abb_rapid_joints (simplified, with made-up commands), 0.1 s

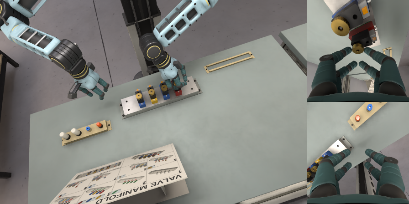R joints 45 69 -54 116 -107 90 -10, 413 -300 170, 0 0 -100, -61 -79 0, 33, tips 18 -24 131, 19 25 131, -19 25 131, -19 -24 131. L joints 88 0 -116 81 -103 85 -123, 464 29 121, 21 38 -90, -88 48 0, 27, tips 18 21 131, 19 -22 131, -19 -9 127, -19 10 127. Torso joints 845. Base. Camera 834 -110 763, -45 1 -89, 29 95 -14
T_ROB_R: MoveAbsJ [44.8,68.8,-54.0,116.1,-106.6,90.2,-10.0], v10, fine, tool0;
T_ROB_R: g_MoveTo 32.9;
T_ROB_R: Set_thumb [18.3,-24.5,131.3];
T_ROB_R: Set_index [18.6,24.7,131.1];
T_ROB_R: Set_middle [-18.6,24.7,131.3];
T_ROB_R: Set_ring [-18.6,-23.9,130.7];
T_ROB_L: MoveAbsJ [88.4,0.0,-116.3,81.0,-103.0,84.9,-123.3], v10, fine, tool0;
T_ROB_L: g_MoveTo 26.7;
T_ROB_L: Set_thumb [18.5,21.2,130.8];
T_ROB_L: Set_index [18.6,-21.7,131.4];
T_ROB_L: Set_middle [-18.6,-8.7,126.8];
T_ROB_L: Set_ring [-18.6,10.2,127.3];
Set_torso [844.9];
Set_base [0.0,0.0,0.0];

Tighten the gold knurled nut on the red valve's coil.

T_ROB_R: Set_index [18.6,23.9,131.4];
T_ROB_R: Set_middle [-18.6,24.6,131.4];
T_ROB_R: Set_ring [-18.6,-23.8,130.6];
T_ROB_L: MoveAbsJ [83.8,-3.6,-111.8,66.4,-93.4,93.0,-102.2], v600, fine, tool0;
T_ROB_L: g_MoveTo 38.3;
T_ROB_L: Set_thumb [18.5,27.8,130.8];
T_ROB_L: Set_index [18.6,-26.7,130.4];
T_ROB_L: Set_middle [-18.6,-23.7,129.9];
T_ROB_L: Set_ring [-18.6,23.2,130.3];
Set_base [0.1,0.0,0.0];
